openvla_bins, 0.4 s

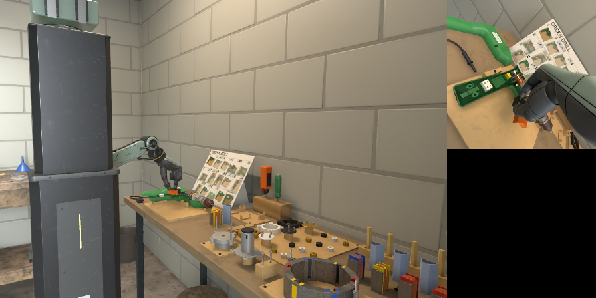R -254 191 1537, 16 99 1, 58 -10 81, 10, tips 20 34 148, 22 74 150, 8 54 76, -14 52 68. Base. Camera 431, 1 -100 -9

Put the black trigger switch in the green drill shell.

121 125 141 129 71 124 0 128 128 128 128 128 128 128 128 128 128 128 128 128 128 128
